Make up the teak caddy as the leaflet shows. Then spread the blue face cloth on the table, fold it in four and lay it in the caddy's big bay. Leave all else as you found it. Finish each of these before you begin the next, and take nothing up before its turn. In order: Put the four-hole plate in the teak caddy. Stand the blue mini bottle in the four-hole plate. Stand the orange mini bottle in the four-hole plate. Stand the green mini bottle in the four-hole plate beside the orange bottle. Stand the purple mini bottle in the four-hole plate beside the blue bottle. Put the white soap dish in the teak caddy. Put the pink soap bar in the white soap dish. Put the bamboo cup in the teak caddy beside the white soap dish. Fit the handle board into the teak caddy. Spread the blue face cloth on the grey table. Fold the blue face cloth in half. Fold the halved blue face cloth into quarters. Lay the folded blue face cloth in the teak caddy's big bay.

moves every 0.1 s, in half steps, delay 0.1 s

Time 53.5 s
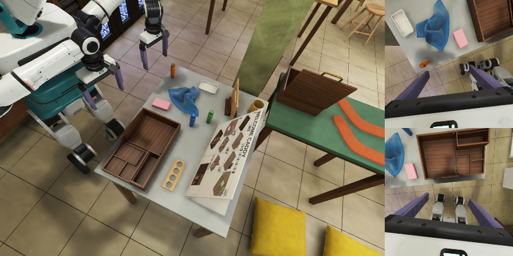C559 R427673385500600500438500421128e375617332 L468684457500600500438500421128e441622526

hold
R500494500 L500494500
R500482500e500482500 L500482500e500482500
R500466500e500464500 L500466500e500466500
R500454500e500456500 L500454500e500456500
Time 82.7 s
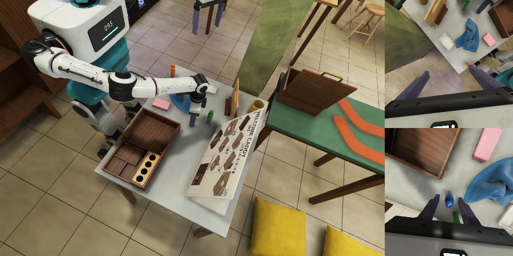C559 R520719394500600500513500599060e453632366 L529652485500600500419500442128e485597545

hold
R500500500500500500463
R500500500
hold
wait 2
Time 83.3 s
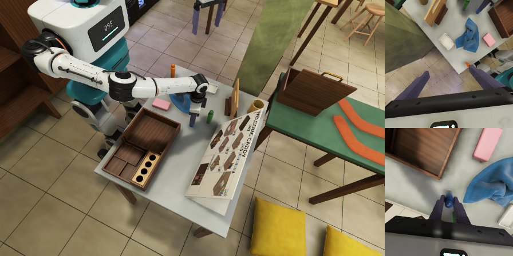C559 R520719394500600500513500599027e453632366 L529652485500600500419500442128e485597545

hold
hold
R500500500500500500495
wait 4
R500480500500498500500
R497458497500494500500
R492432488500488500500
R484418477501482501500
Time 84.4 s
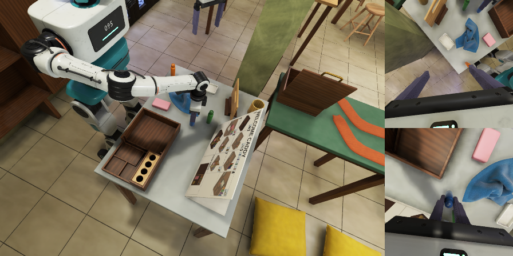C559 R519713394500600500510500600027e452627363 L529652485500600500419500442128e485597545

R470418456501476501500
R454434439500470500500
R443456424500466500500
R439474414500464503500
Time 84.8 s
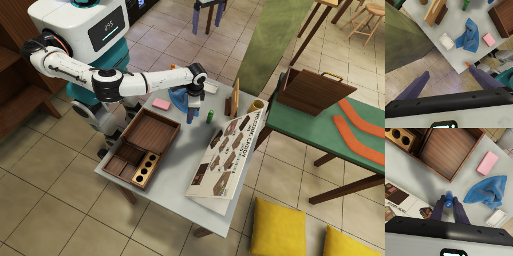C559 R512696383501600500490500599027e442617348 L529652485500600500419500442128e485597545

R435486410500462503500e436484428
R435490410500460503500
R435490410500458503500
R435488410500456500500
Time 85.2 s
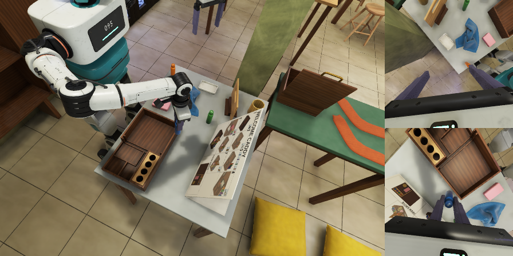C559 R497693363500600500461500592027e426615333 L529652485500600500419500442128e485597545

R435490410500456500500
R435490410499458501500
R437488411499460501500
R437488411499460501500e422502469
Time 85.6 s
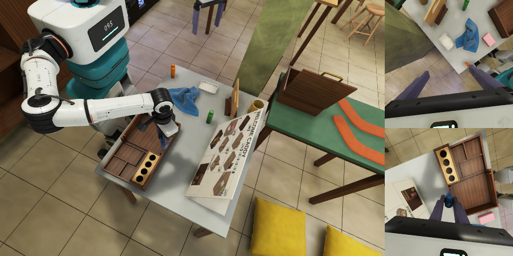C559 R483691343501600500433500574027e408617322 L529652485500600500419500442128e485597545

R435490410500462503500e429502476
R438492413501466501500e430506481
R445504423500472500500
R453520435499476501500
